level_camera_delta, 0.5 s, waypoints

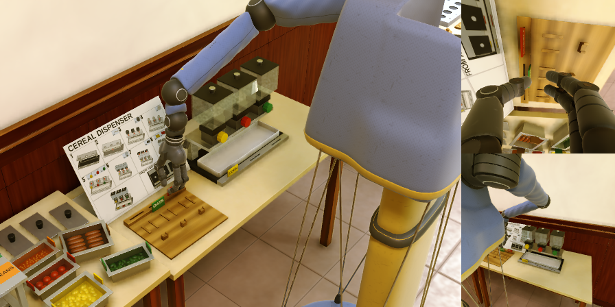R -209 1407 1679, -13 98 -12, 75 2 -66, 25, tips 0 -24 177, 15 23 178, -15 23 178. Base. Camera 1522, 1 60 80, 100 -1 0

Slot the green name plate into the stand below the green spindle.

R457528490499500498499t500500500i500500500m500500500 B500500500
